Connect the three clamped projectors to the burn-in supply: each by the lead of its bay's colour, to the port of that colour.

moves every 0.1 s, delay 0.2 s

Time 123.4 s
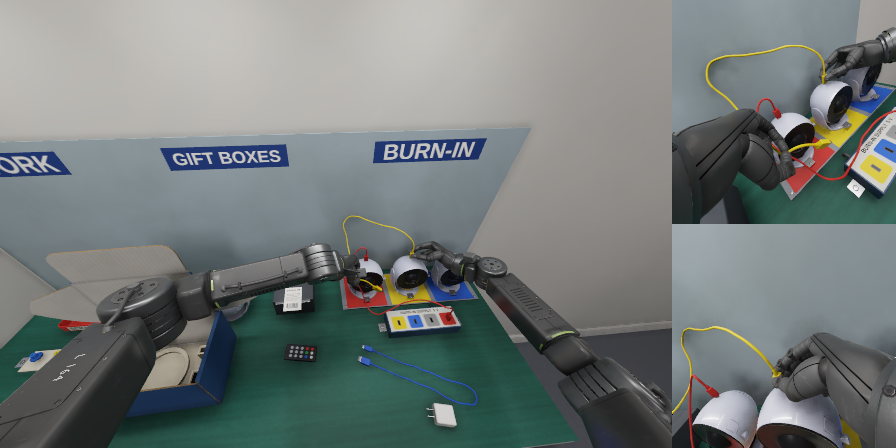C540 R560632372407535507506495600001t514534603i520547606m506547606r491536547l482535542e603606273 L516631346537593492479500402000t514467591i516456592m506462554r491465548l482466544e425588296

Rt502517492i496491496
Rt502517493m496489495
Rt503516494i498491497
R499497498m498490495
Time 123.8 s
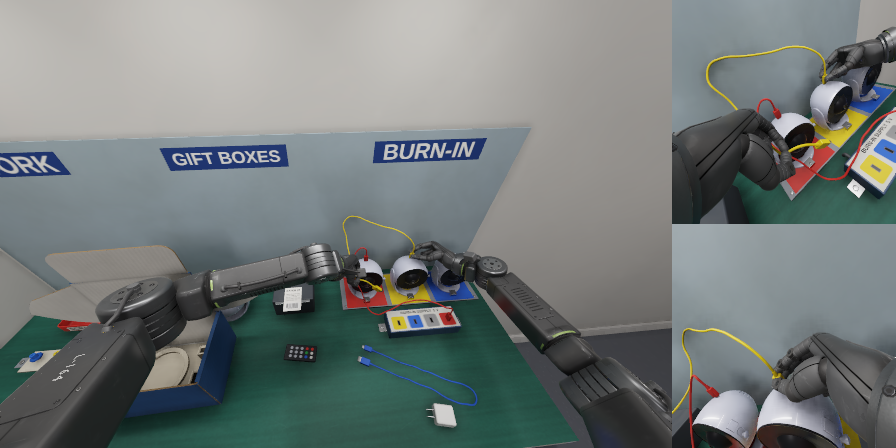C540 R560632372407535507505495600001t513533603i520547606m507547606r491536547l482535542e603605272 L516630346537593492479500402000t514467591i516456592m506462554r491465548l482466544e424588296

hold
Rt502508497i499496498m500494497
Rt500500499i500500499m499500500
Rt500499500i500501500m499501500
Rt500499500i500502500m500502500
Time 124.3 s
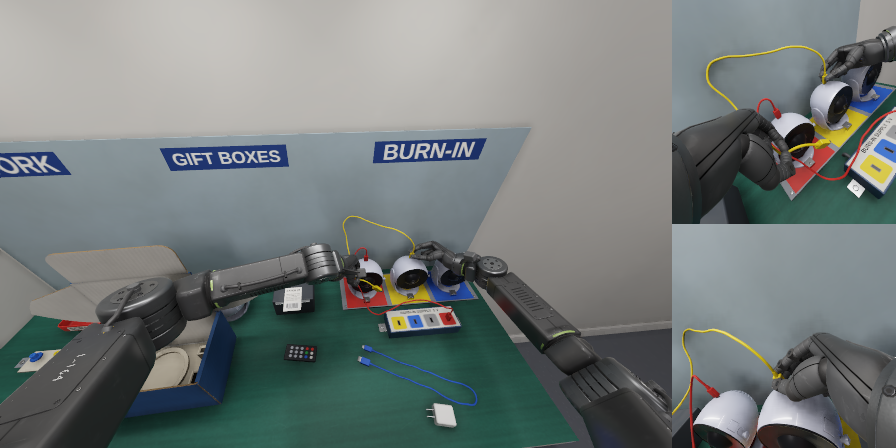C540 R560632372407535507505495600002t513533604i520547606m506548606r491536547l482535542e603605272 L516631346537593492479500402000t514467591i516456592m506462554r491465548l482466544e424588296

Rt501498500i500502500m500502500
Rt501497500i500503500m500502500
Rt500491500i500508500m500508499r500499503l500499503
Rt500489501i500510500m500510499
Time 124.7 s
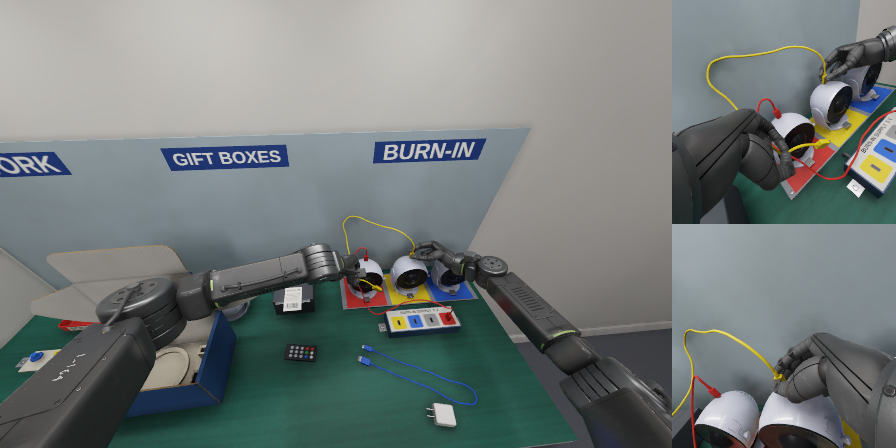C539 R560632372407535507505495600006t513531604i520550606m505551607r491536547l482535542e603605273 L516630346537593492479500402000t514467591i516456592m506462554r491465548l482466544e424588296

Rm500508499r500498506l501498505
Rl500499502
Rt500498500r500500503l501498503
Rr500500502l501499502
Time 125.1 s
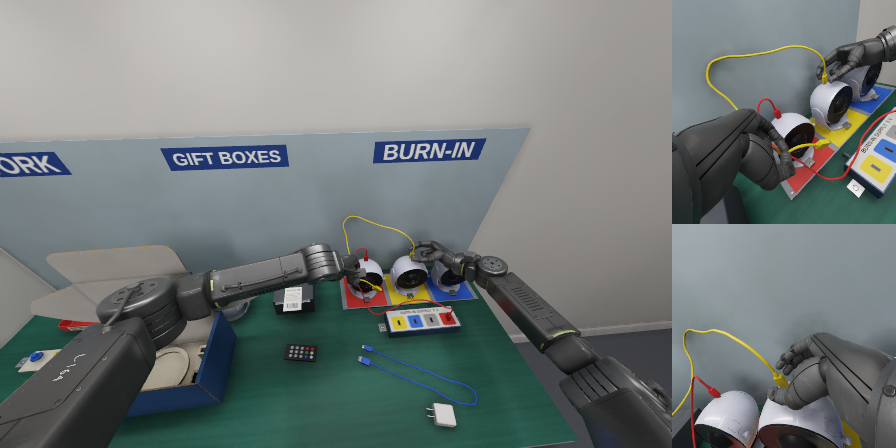C539 R560632372407535507505495600026t513520605i520559606m505560606r491534551l482534546e603605273 L516631346537593492479500402000t514467591i516456592m506462554r491465548l482466544e424588296

Rr500500502l501500503
Rl500500501
Rr500500501l500500501
Rr500500501l500500501
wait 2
R504498498 L499499498500499500500
R513496497 L500499496
R522490497 L501498495500498500500
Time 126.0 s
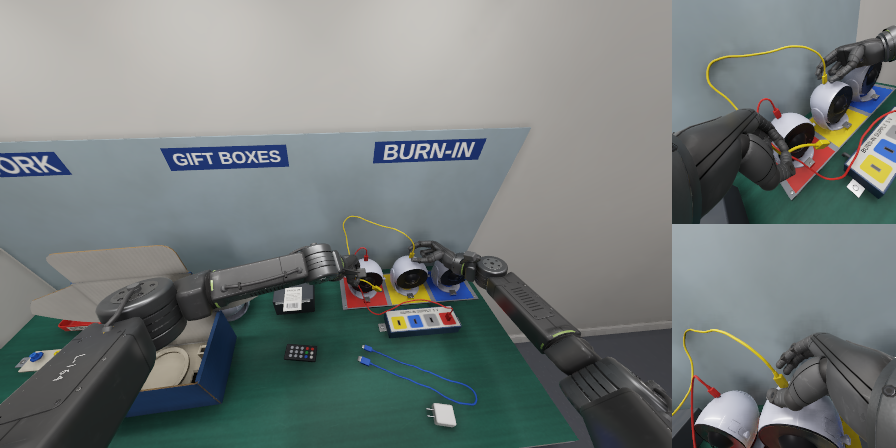C539 R560632372407535507505495600028t513519604i520560606m505560606r491534555l482533550e603605273 L516631346537593492479500402000t514467591i516456592m506462554r491465548l482466544e424588296

R527482497 L502498493500498500500
R526470496501500499500 L503497493500497500500
R522458493501500498500 L503497492500497500500
R514447490501499496500 L503497491500497500500
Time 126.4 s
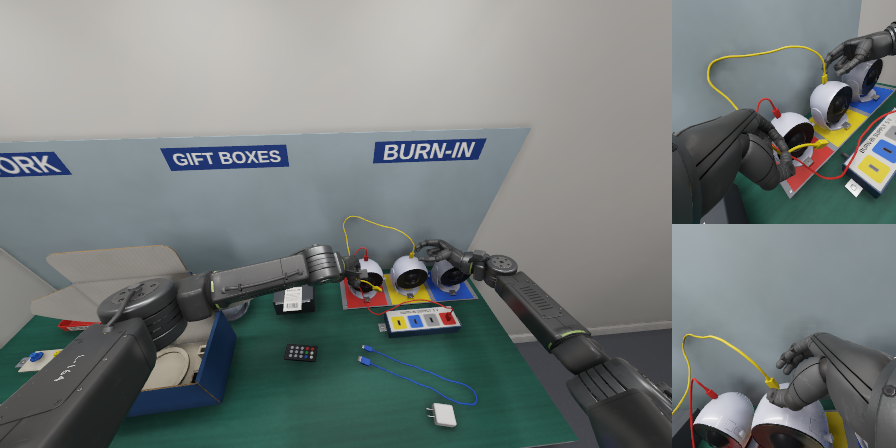C539 R567629372407535507505495600028t513519604i520560606m505560606r491534555l482533550e605604272 L516630345537593493481500402000t514467591i516456592m506462554r491465548l482466544e425588296

R503439486501499494500e530463487 L503497489501497500500
R494435483502499493500e530458486 L504496488501496500500
R490433481502499492500 L505496488500496500500
R488433480503499491500 L505496487500495500500
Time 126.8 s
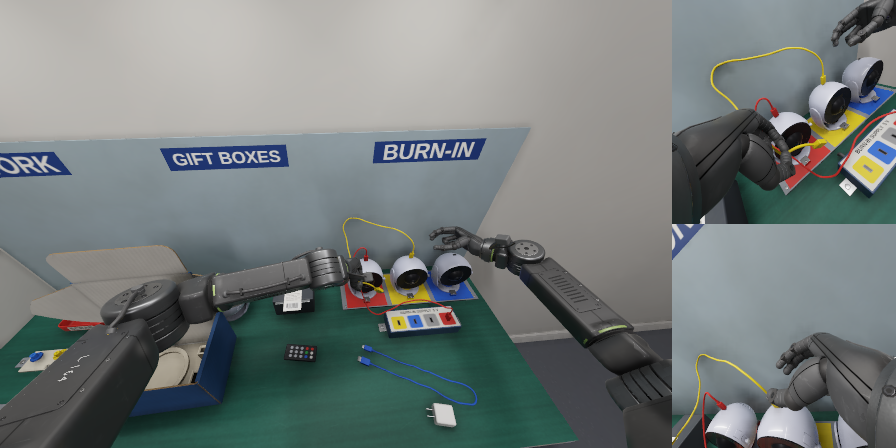C539 R572613369408539507505494600028t513519604i520560606m505560606r491534555l482533550e613595269 L517630342537593494485500401000t514467591i516456592m506462554r491465548l482466544e425589296

R488433480503499491500 L505496487500495500500
R486434478503498490500 L505496486500495500500
R485435476503498489500 L506495486500495500500
R482440471503498487500 L506495486500495500500e508499502
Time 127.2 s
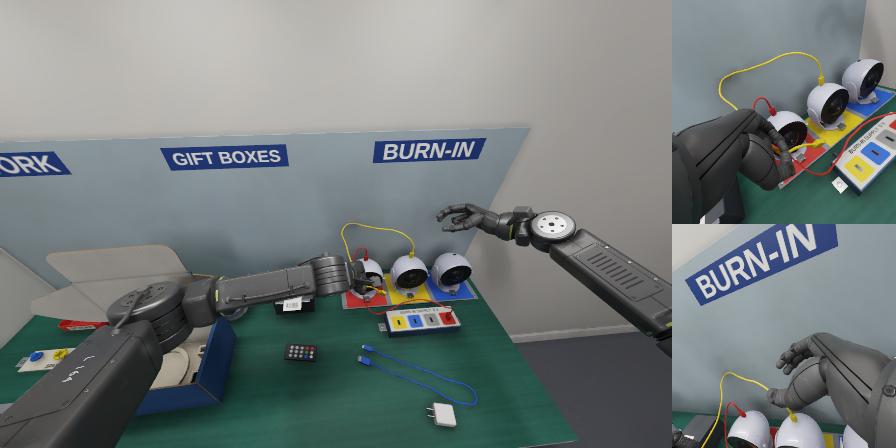C539 R569591363413548508503490599028t513519604i520560606m505560606r491534555l482533550e622579264 L519628339537593497490500400000t514467591i516456592m506462554r491465548l482466544e427590296

R478449465504498484500 L506495487500495500500e508496504
R475470460504498481500 L506496487500495500500e508493505
R474498458505498480500 L506496486500495500500e508493505
R475525460505498481500 L506496487500495500500e508493505
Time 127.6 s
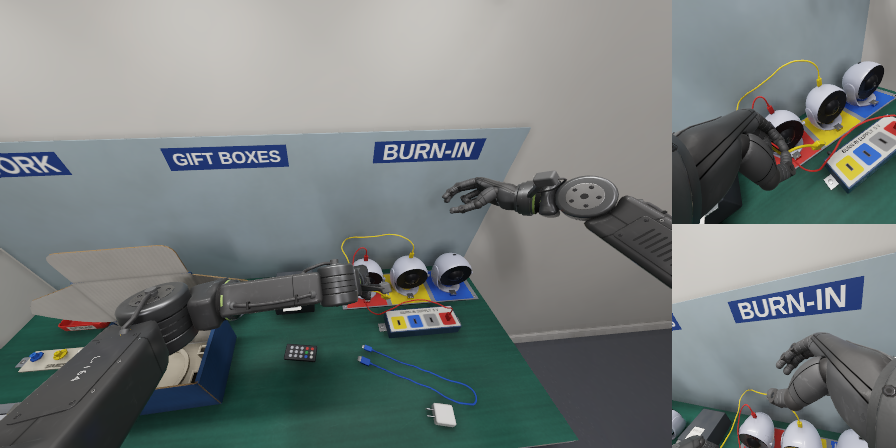C539 R564572354421561508500487599028t513519604i520560606m505560606r491534555l482533550e626567260 L522627334537593499496500400000t514467591i516456592m506462554r491465548l482466544e429590296

R478545465504498484500 L505496487500496500500e508492505
R482555471503498486500 L505497488500496500500e508490506
R484560475502498489500 L505497489500496500500e508492505
R486562478502498490500 L504497491e508491505
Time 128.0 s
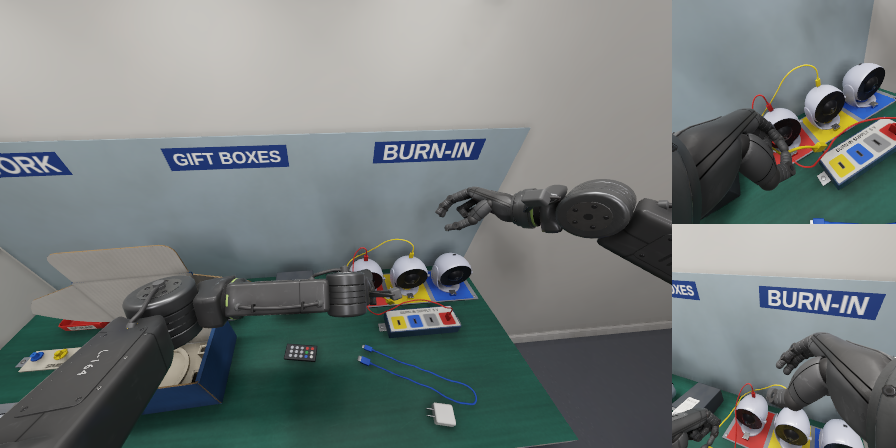C539 R557577342436576511495481598028t513519604i520560606m505560606r491534555l482533550e628559252 L524626331537593501502500400000t514467591i516456592m506462554r491465548l482466544e432588298

R487563480502499491500 L503497491500497500500e507490505
R488564481502499491500 L502497492500497500500e506489505
R488563481502499491500 L502497493e506491504
R489558482502499492500 L502498494500498500500e505490504
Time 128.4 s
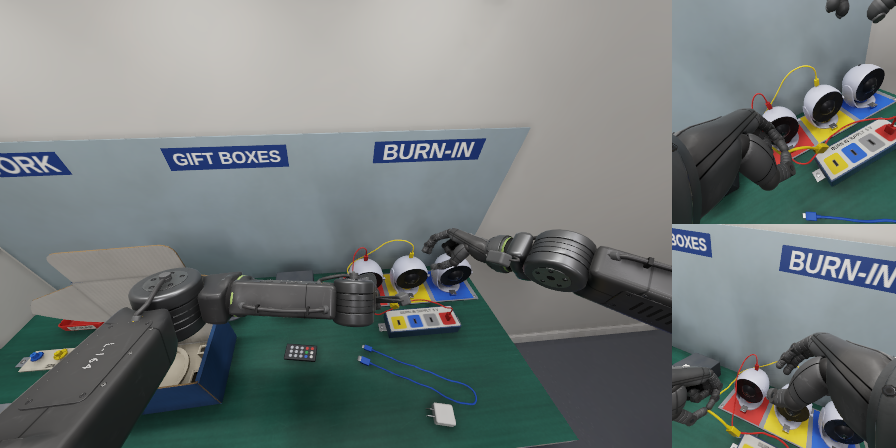C539 R552598334446583512491480598028t513519604i520560606m505560606r491534555l482533550e628559250 L526625327537593502506500400000t514467591i516456592m506462554r491465548l482466544e434585300

R491548485502499493500 L502498495e505490504
R493533489501499495500 Le504492503
R496518493 L500498497
hold
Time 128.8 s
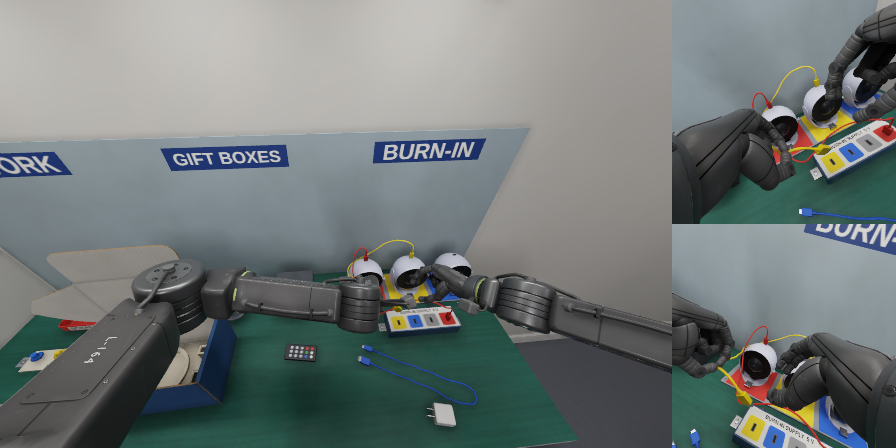C539 R549618329453587514488478597028t513519604i520560606m505560606r491534555l482533550e628566253 L527625326537593503509500400000t514467591i516456592m506462554r491465548l482466544e436582301

hold
R499499499501500499500
hold
hold
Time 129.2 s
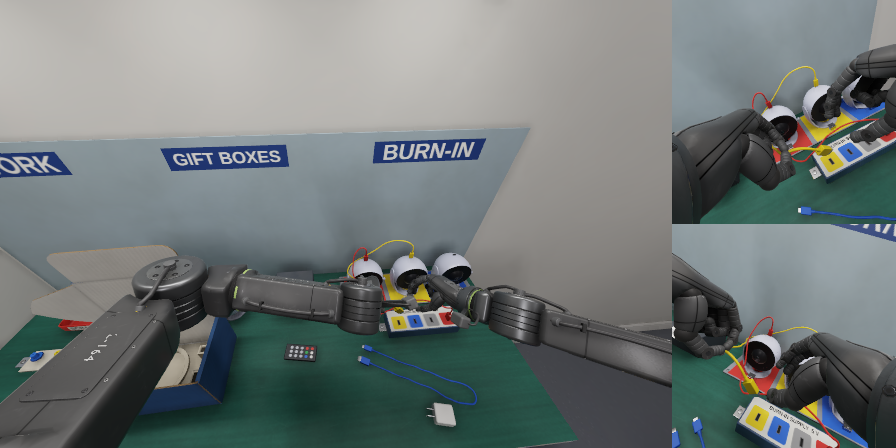C539 R548623327455588514487479597028t513519604i520560606m505560606r491534555l482533550e627568253 L527624325537593503509500400000t514467591i516456592m506462554r491465548l482466544e436580302

hold
R496503499496500501500i500498500m500499500
R491507500492499501500t500505499i500496499m500497499l500500499
R487511500488498502500t500502500i500498500l501500500
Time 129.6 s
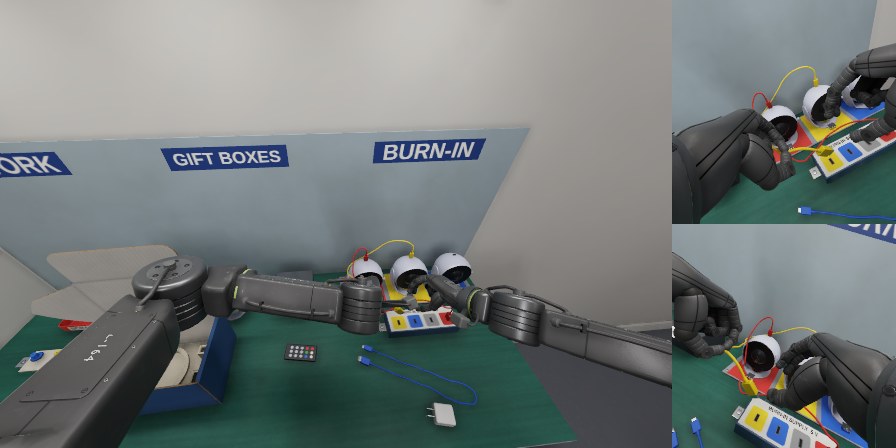C539 R548623327456589514487478597028t513519604i520560606m505560606r491534555l482533550e627568253 L527624325537593503509500400000t514467591i516456592m506462554r491465548l482466544e436580302

R484513499486498502500t500506499i500496499m500497499l500500499
R483513498488498502500t500499500i500501500m501500500l501500500
R483511498492498501500m500500501
R485510497496499501500i500502500
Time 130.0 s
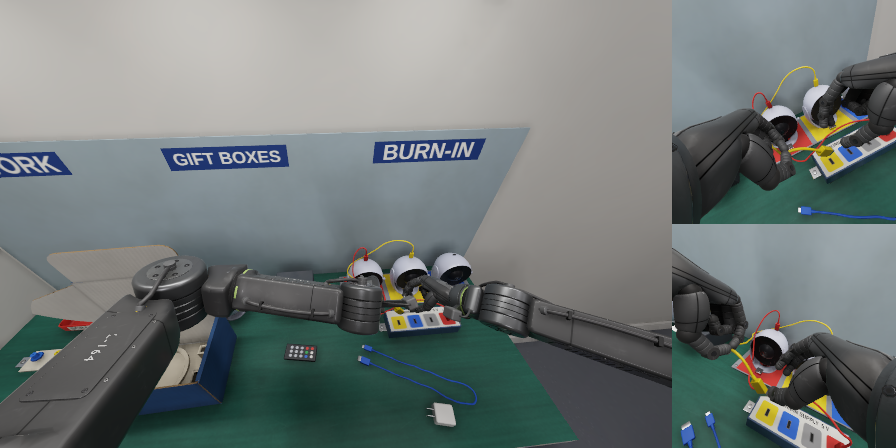C539 R545626327454589503486489598022t513522604i520557605m505557605r491534555l482533550e626573257 L527624325537593503509500400000t514467591i516456592m506462554r491465548l482466544e436580302

R487509497
R491506498
hold
hold
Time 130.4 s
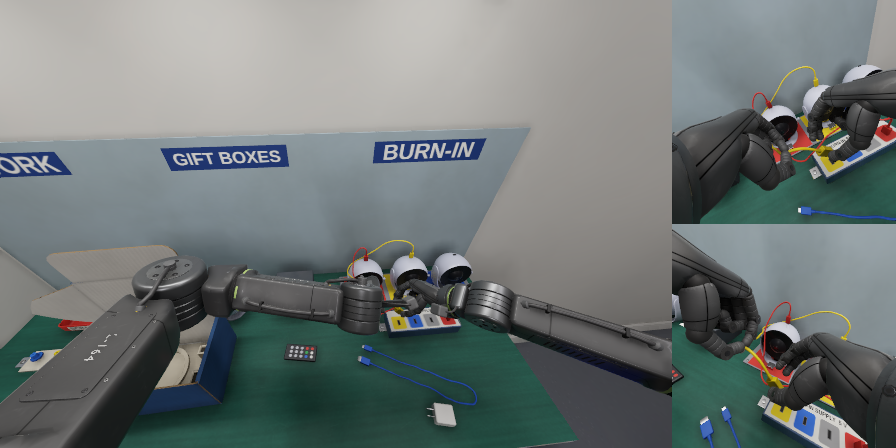C539 R540630327453588496485496599023t513521604i520558605m505557606r491534555l483533550e623579260 L527624325537593503509500400000t514467591i516456592m506462554r491465548l482466544e437580302

hold
hold
R498500498498500500500
R498500497497500499500
R498500497
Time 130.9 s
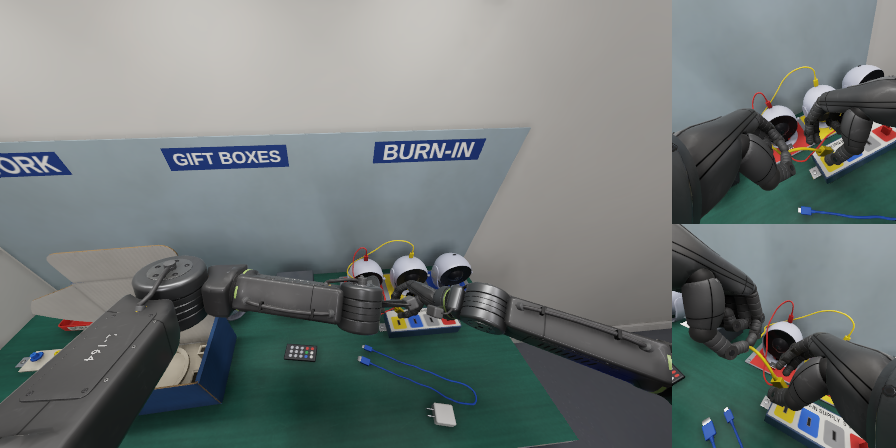C539 R539631327453588496485496599024t513521604i520558605m505557606r491534555l483533550e623580261 L527624325537593503509500400000t514467591i516456592m506462554r491465548l482466544e437580302

hold
hold
hold
Rt500504500i500496500m500494499
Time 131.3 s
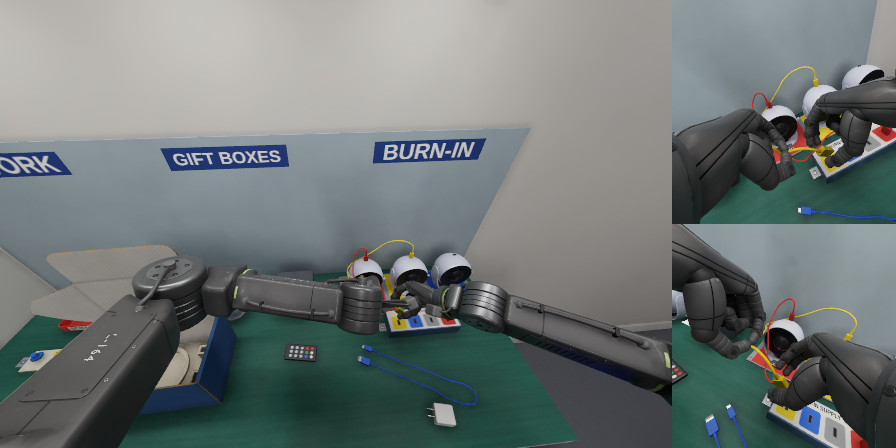C539 R539631326453588493485499599024t513521604i520558605m505557606r491534555l483533550e623581261 L527624325537593503509500400000t514467591i516456592m506462554r491465548l482466544e437580302

hold
Ri500496500
Rt500503500i500496500m500495500
Rt500503500i500496500
Ri500496500m500496500
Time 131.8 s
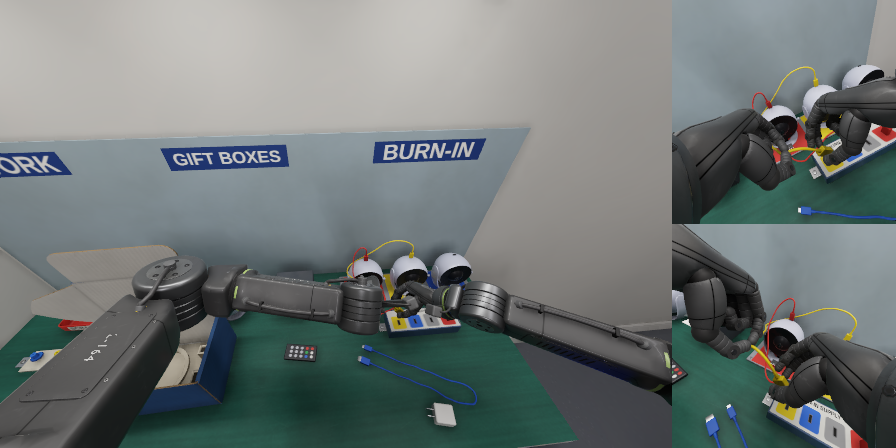C539 R539631326453588493485499599015t513525604i520554605m505552605r491534555l483533550e623581261 L527624325537593503509500400000t514467591i516456592m506462554r491465548l482466544e437580302

Rt500503500i500495500m500495500
Rt499503500i500495500m500495500
Rt499503500i500495500m500495500
Rt499499500i500495500m501500500
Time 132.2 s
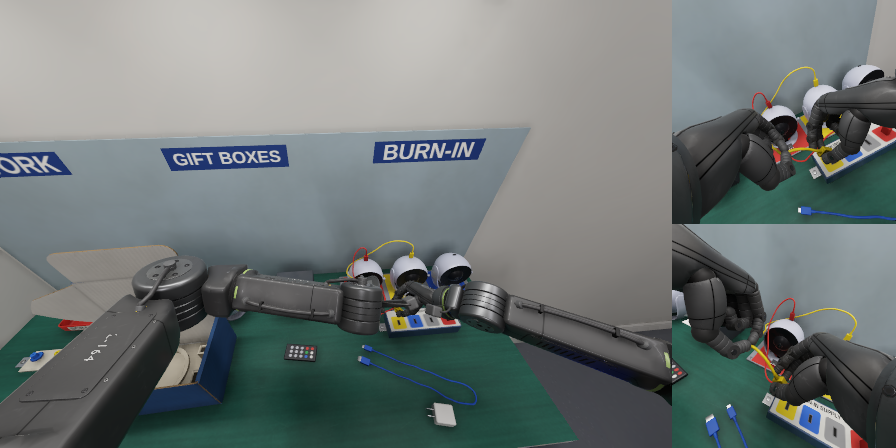C539 R539631326453588493485499599007t513527604i520549605m505547605r491534555l483533550e623581261 L527624325537593503509500400000t514467591i516456592m506462554r491465548l482466544e437580302

Rt500501500i500497500m500499499
Rt501508498i499498499m500496498r500500499
Rt502514496i499497498m499493497r500500497l500500498
Rm499494497
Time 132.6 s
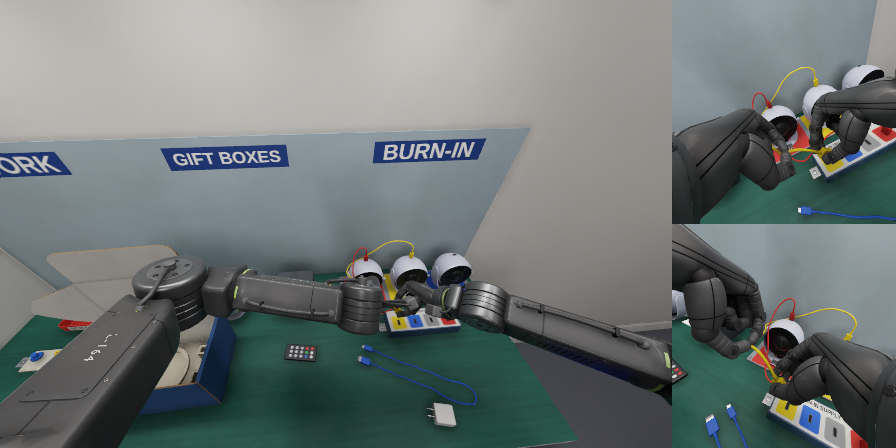C539 R539631326453588493485499599005t513527605i520544606m506545605r491534555l483533550e623581261 L527624325537593503509500400000t514467591i516456592m506462554r491465548l482466544e437580302

Rt501512496i499495498m499494497
Rr500500498l501500498
Rm500494497r500500498
Rr500500498l501500498
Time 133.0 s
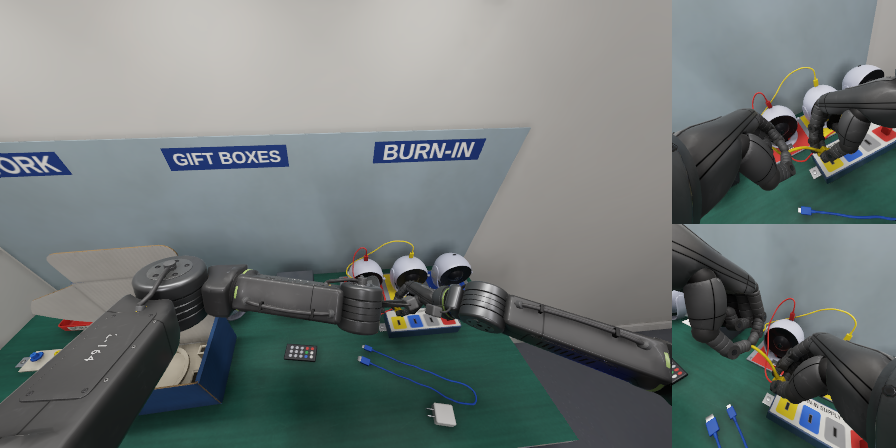C539 R539631326453588493485499599002t514530604i520545605m505544605r492534552l482533548e623581261 L527624325537593503509500400000t514467591i516456592m506462554r491465548l482466544e437580302

hold
Rr500500498l500500498
hold
Lt500499498i500500498m500500502r500500501l500500501
Rr500501498l500501499 Lt500507499i499492499m500501504l500501503
Lt499512500i498486500m500501507r500500504l501502504
Lt499513502i498487501m500500504r500501503l501501504
Lt500508501m500500505l500500503
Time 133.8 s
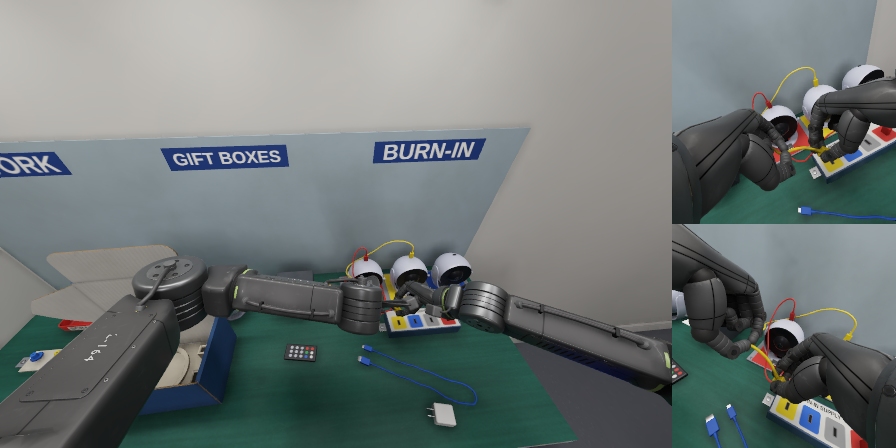C539 R539631326453588493485499599002t514530604i520545605m505544605r492534549l482533544e623581261 L527624325537593503509500400000t514468590i516454591m506463556r491465549l482466545e437580302

Lt500504500r500500502l500500502
Lr500500502
hold
Lr500500502
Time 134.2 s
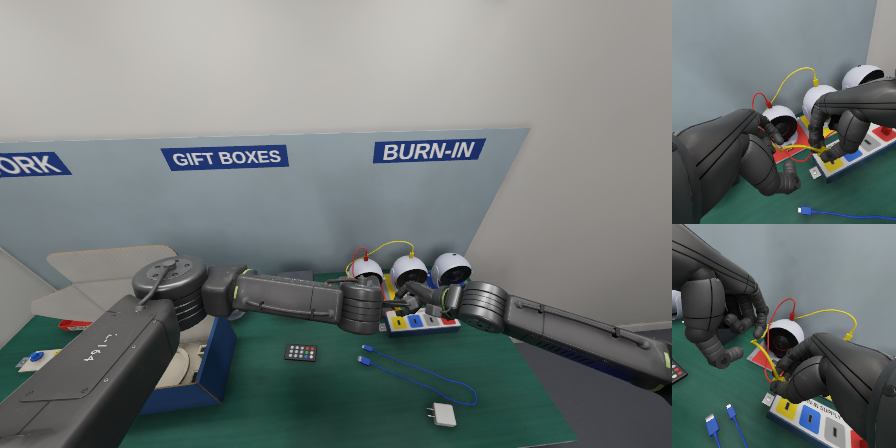C539 R539631326453588493485499599002t514530604i520545605m505544605r492535548l482534544e623581261 L527624325537593503509500400014t514480591i514442592m506463562r491466552l482467549e437580302

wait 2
R500500499 L499498499r500501501
R504505499 L497492499e499488503
R507509501501501501500 L495485498e497475506
R498509504503504503500 L492479499e495468506
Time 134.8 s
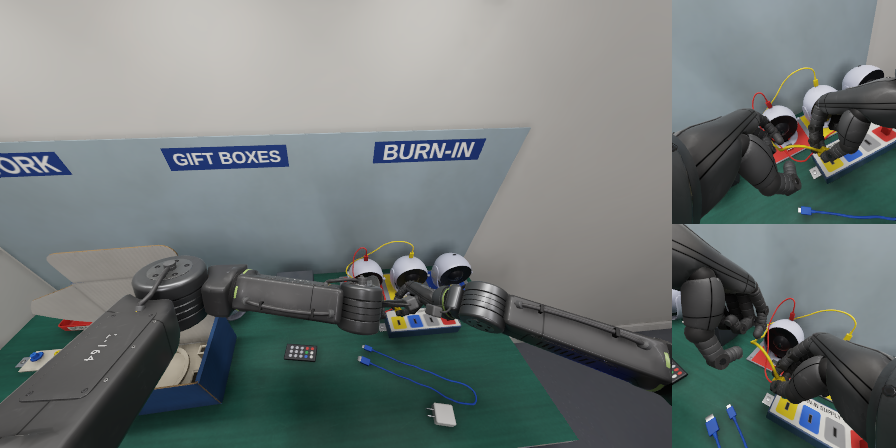C539 R539632326453588493485499599002t514530604i520545605m505544605r492535548l482534544e623580261 L527624325537593503509500400015t514480591i514441592m506463563r491466555l482467550e437580302

R485505508506508506500 L491477500501501500500e493465505
R469501512509512509500 L488480504503505501500e489464503
R460497514511514511500 L485486508505508501500e485464501
R459495514511516512500t500513496i499494498m499493497r500501499l500501499 L484492512506512502500
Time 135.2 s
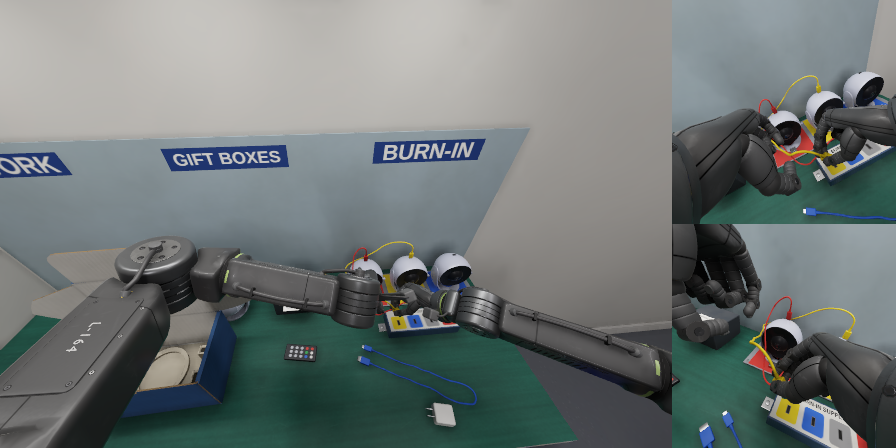C539 R537635328449586500490495599002t514530604i520545605m505544605r492535548l482534544e622583261 L525618325537593504508501400015t514480591i514441592m506463563r491466556l482467550e435572304

R464494514511518512500t501514495i498493497m499492496e468552500 L483496514507513502500
R473494512510519512500t501516494i498492497m499491496e467547494 L484498515508514503500e476498494
R480495510509520511500e467543490 L483499515508515503500
R487496508508520511500 L484500515508515503500
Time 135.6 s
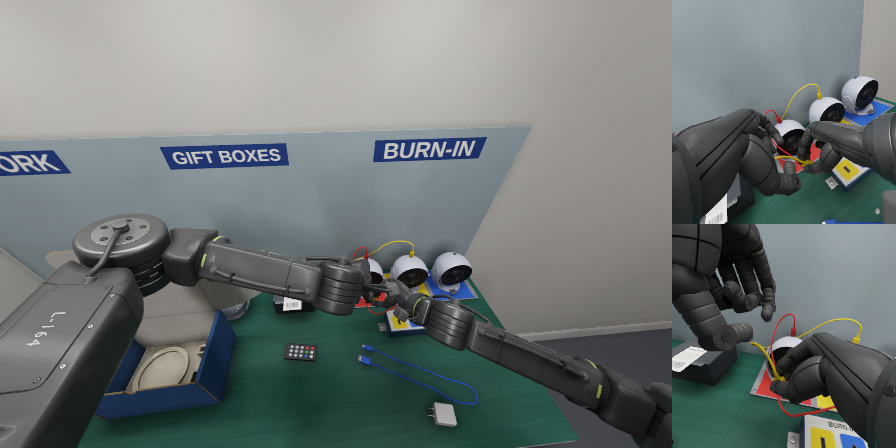C539 R524632334440577520510483598001t514530604i520545605m505544605r492535547l482535543e614600262 L520615330535593506495508400015t514480591i514441592m506463563r491466556l482467550e429561303

R493496507507520511500 L484499515509515502500
R498496506506520511500 L484500515509514502500
R501497505506521510500 L483500516509514502500
R504498503506521510500 L483500516508515502500
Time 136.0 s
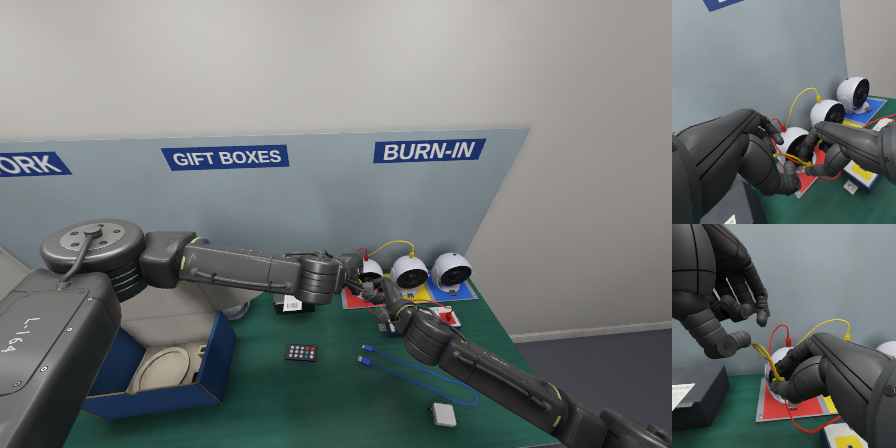C539 R520631338437567541535477591001t514530604i520545605m504543605r492536547l482535543e603613258 L515615335534594509477517404015t514480591i514441592m506463563r491466556l482467550e421561301

R507499501505522509500 L483500516508515502500
R510500498505522509500e472521479 L483500515508515503500
R513501496505522508500 L484499515509514503500
R515502493505522507500 L484499515509514503500
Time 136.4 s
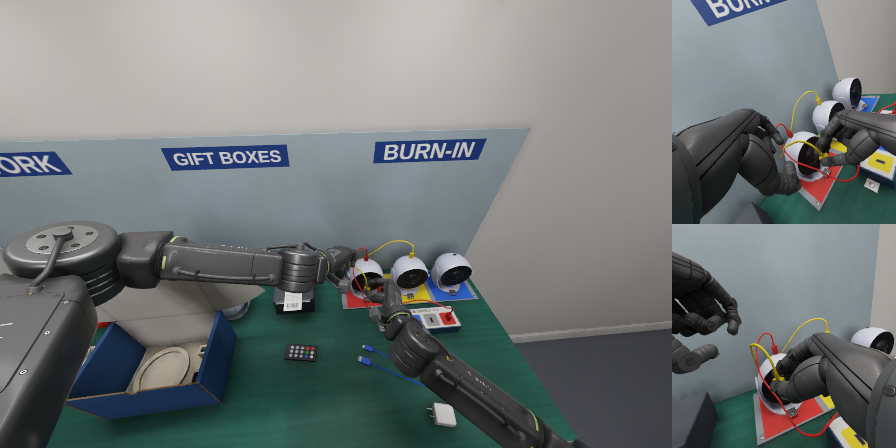C539 R522630340443556559558478578001t514530604i520545605m504543605r492536547l482535543e594623251 L509616341533594512460525412015t514480591i514441592m506463563r491466556l482467550e415560298

R517503491504522506500 L484500515508514502500
R519504489504522506500 L484500515508515502500
R520504488504523506500e471513475 L484500515508515502500
R522505487503523505500e466512471 L484500516508515503500
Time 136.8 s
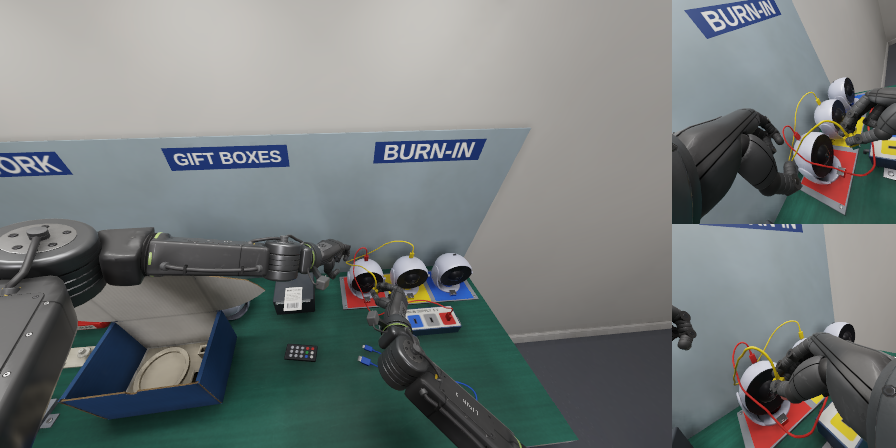C539 R528630339455548575578480559001t514530604i520545605m504543605r492536547l482535543e585629243 L504616347532593516445532423015t514480591i514441592m506463563r491466556l482467550e411558296

R523506485503523505500e461511469 L484499516508514503500
R525507485503523504500e459509469 L484499516509514503500
R524508485503523504500 L484500515509514502500
R522513486502521504500 L484500515508514502500
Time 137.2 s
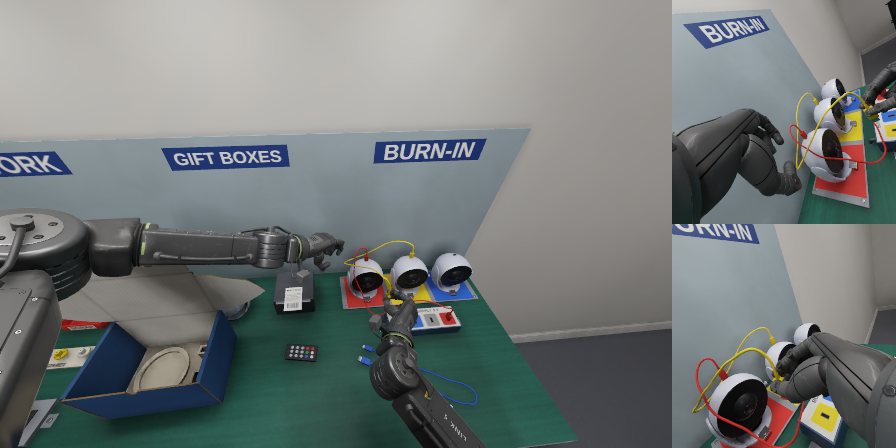C539 R536632335474543587592484536001t514530604i520545605m504543605r492536547l482535543e575633233 L498616353532593519431537437015t514480591i514441592m506463563r491466556l482467550e410553295

R519518488502518504500 L485500514507513502500
R513524492501512502500 L488499512506511502500
R507526496501507501500t500511496i499495498m501494497r499501499 L492500508505508502500
R503519498 L495500504503505501500
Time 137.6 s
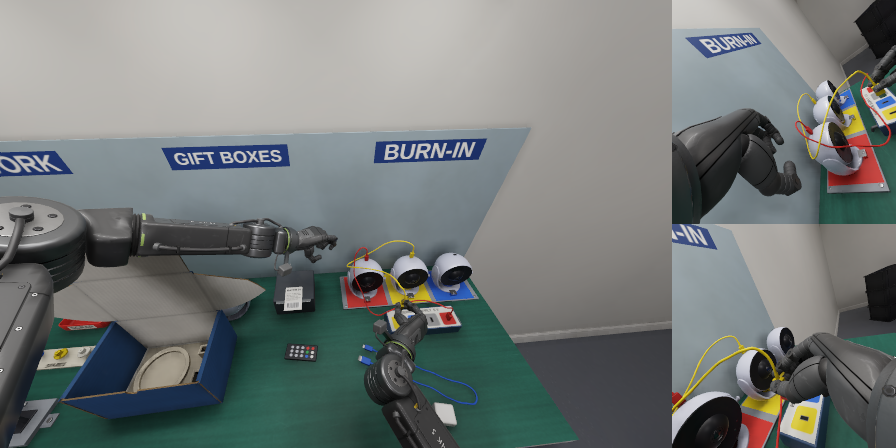C539 R544637331493540591598488513001t514530604i520545605m504543605r492536547l482535543e565634226 L493616358533592522422540453015t514480591i514441592m506463563r491466556l482467550e411549295

hold
Rt500512496
L500499499
R500500499
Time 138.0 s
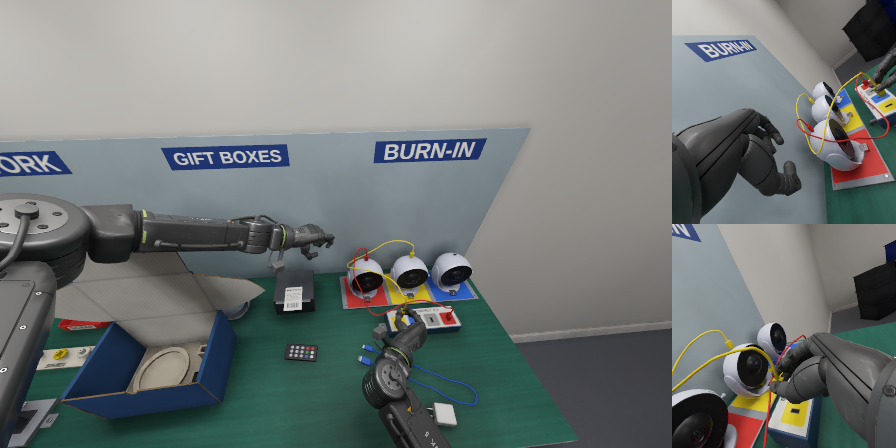C539 R545642330496539592599488509002t514529604i520544605m506543605r491536547l482535543e563634224 L491616360534591523418541459015t514480591i514441592m506463563r491466556l482467550e412548296

hold
hold
hold
L501499499
R501500500 L502499499
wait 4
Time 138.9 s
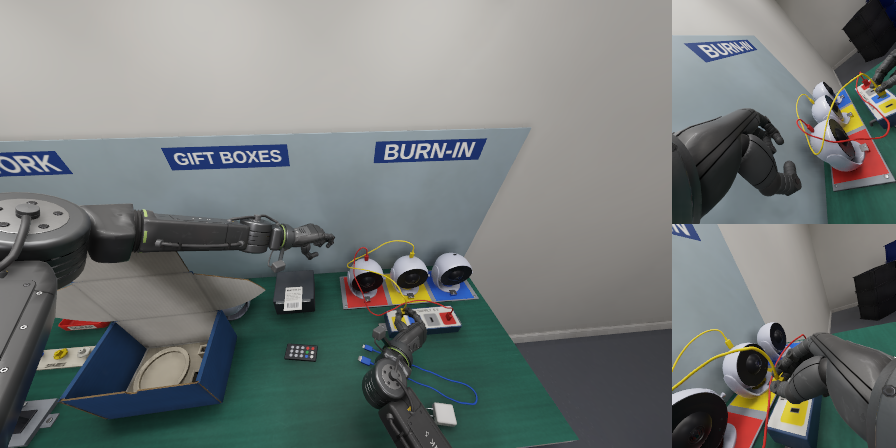C539 R546643331496539592599488509002t514529604i520544605m506543605r491536547l482535543e563634225 L491616360534591523418541459015t514480591i514441592m506463563r491466556l482467550e412548296

R501504499500498498500
R502509500501496495500
R503514500501495493500
R503515501502494492500
R503514500
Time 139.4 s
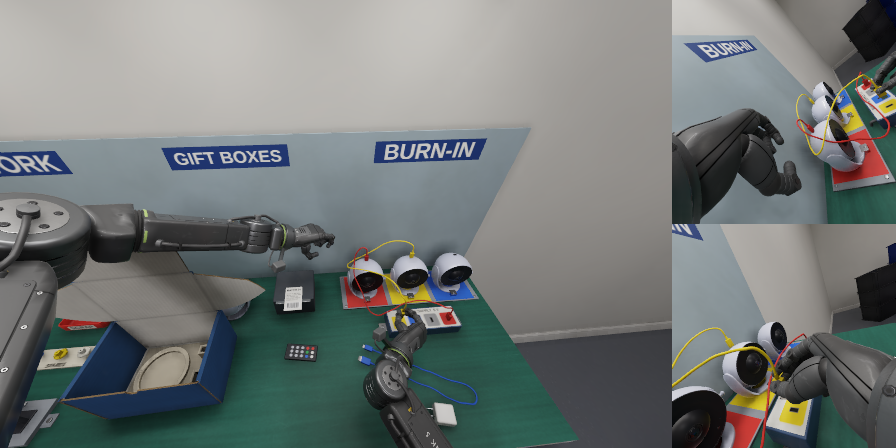C539 R546644331496539592598486511002t514529604i520544605m506543605r491536547l482535543e564634225 L492616360534591523418541459015t514480591i514441592m506463563r491466556l482467550e412548296

R502513500501497497500
hold
R500504499
hold
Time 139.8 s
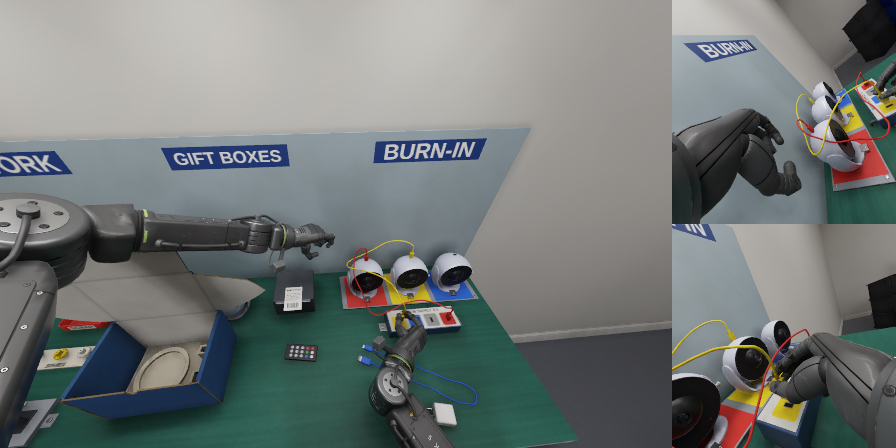C539 R547649331493538592596479515002t514529604i520544605m506543605r491536547l482535543e568634225 L492616360534591523418541459015t514480591i514441592m506463563r491466556l482467550e412548296

hold
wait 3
R499500499
R499501499
R499503499
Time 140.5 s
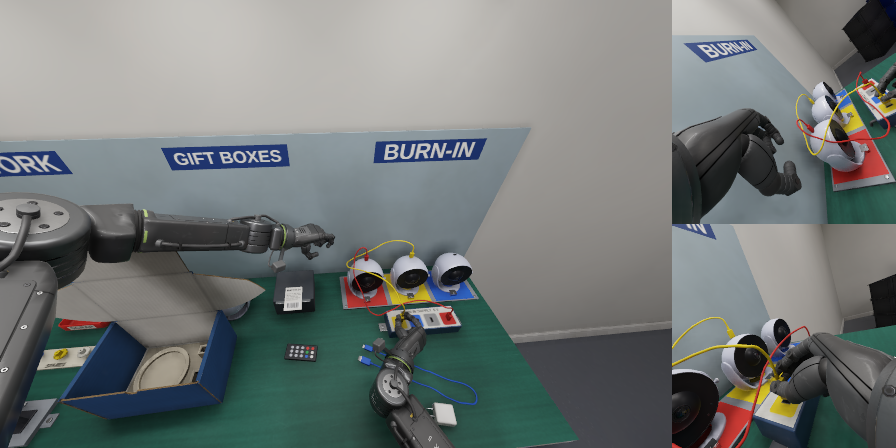C539 R547650331493538592596478516002t514529604i520544605m506543605r491536547l482535543e568634225 L492616360534591523418541459015t514480591i514441592m506463563r491466556l482467550e412548296

R500504499
R500503499
hold
R500501499t500513496i498494498
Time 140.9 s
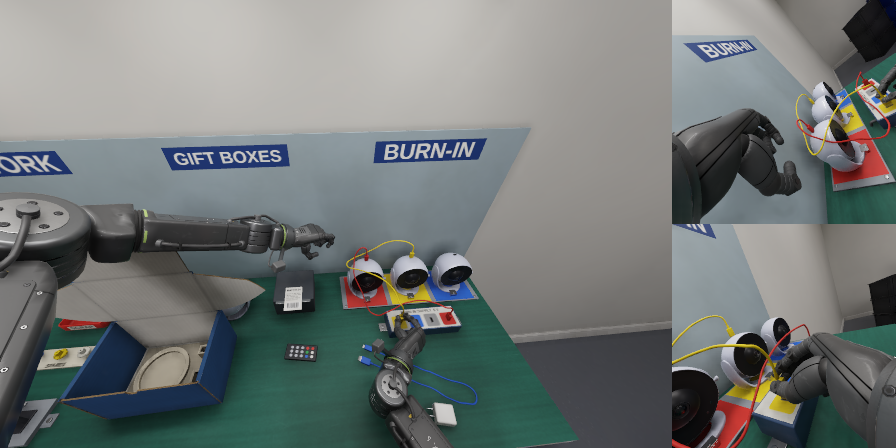C539 R546651331493538592596478516002t514529604i520544605m506544605r491536547l482535543e568634225 L492616360534591523418541459015t514480591i514441592m506463563r491466556l482467550e412548296

Rt500515495m499493496
Rt500516494i498493497m499492496
Rt500517494i498492497m498491496
Rt502526488i497486494m498486492r500500501l500500501
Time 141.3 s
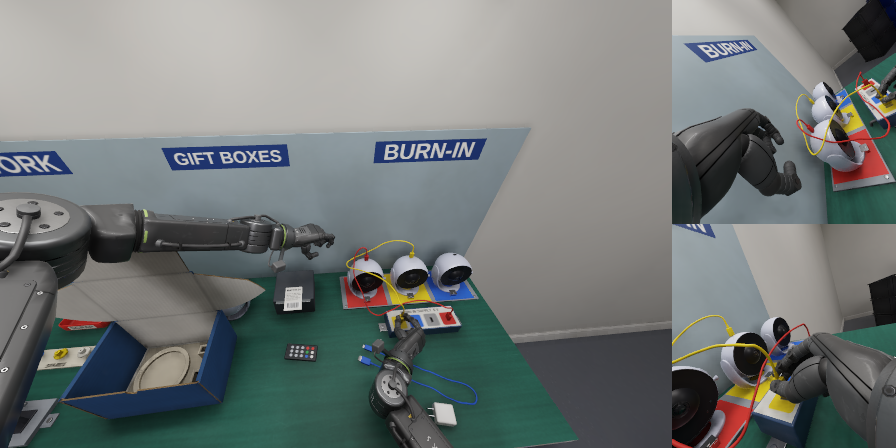C539 R546652331493538592596478516002t514530604i520545606m506544606r491536547l482535543e568634225 L492616360534591523418541459015t514480591i514441592m506463563r491466556l482467550e412548296

R499501499t505540473i495478488m497478485
Rt508547460i492473482m498473479
R499501499
R498501499500501500500t508546460i492473483m497473479r500500499l500500499
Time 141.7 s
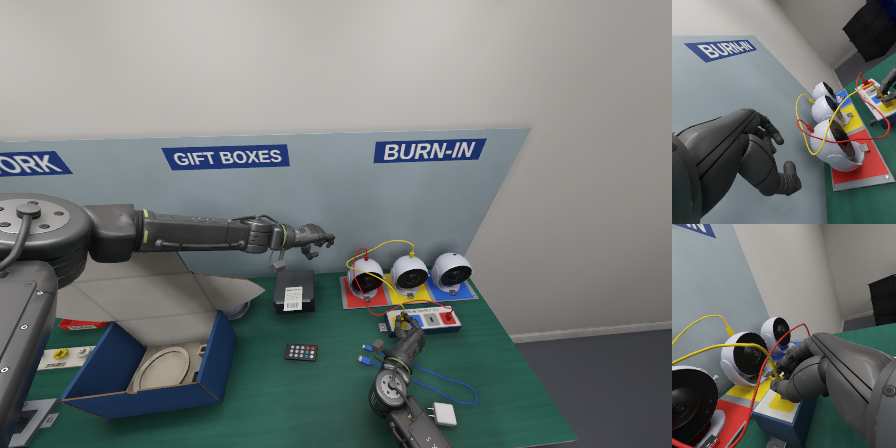C539 R546652331493538592596478516000t514531604i520544605m505543605r491536548l481535543e568634225 L492616360534591523418541459015t514480591i514441592m506463563r491466556l482467550e412548296

R497502499500504500500
R496504500500506500500t508546460m497472479
R496505500500508500500
R495506500499508500500t507546460i491471482m496471478
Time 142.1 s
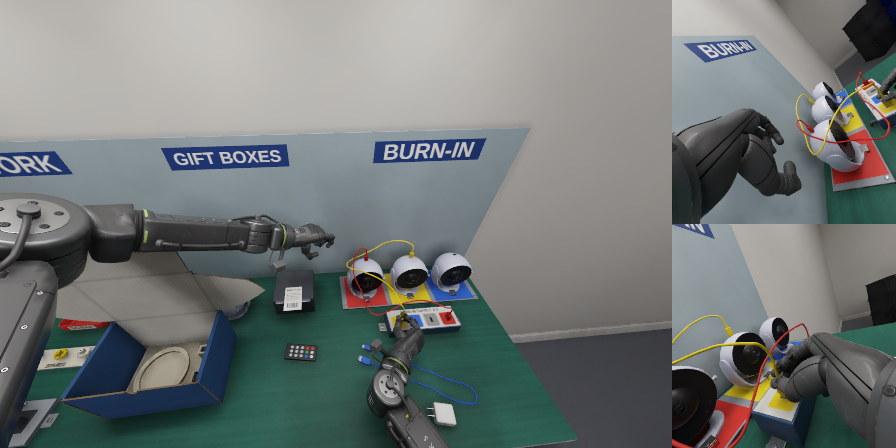C539 R546652331496538593597478513000t515533603i521544605m505544606r491536547l481535543e566634225 L491616360534591523418541459015t514480591i514441592m506463563r491466556l482467550e412548296

R495506500499508500500
R496507500499506500500e481502504
R497508500500505500500e482501501
R497509500e484501499
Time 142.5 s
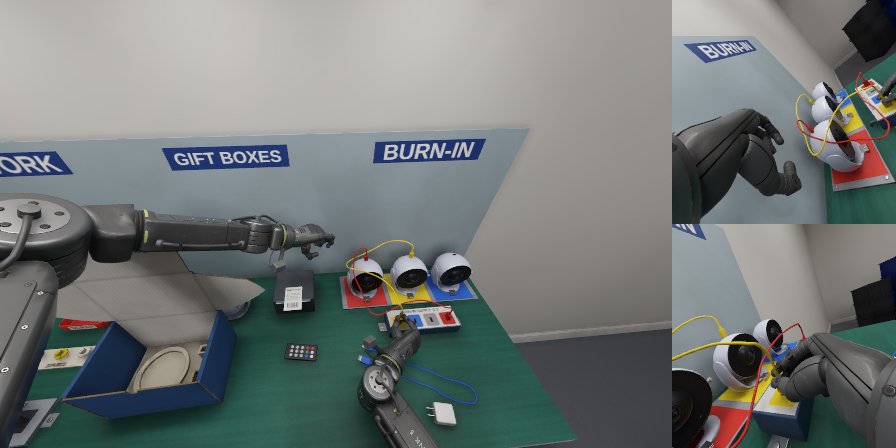C539 R545653332504537593597478504000t515533603i521545606m506545606r491536547l481535543e561635227 L491616360534591524418541459015t514480591i514441592m506463563r491466556l482467550e412549297

R498509500499502501500e489501500
R498508500499501501500
Rt507546460i490470481m495469476
L500500501
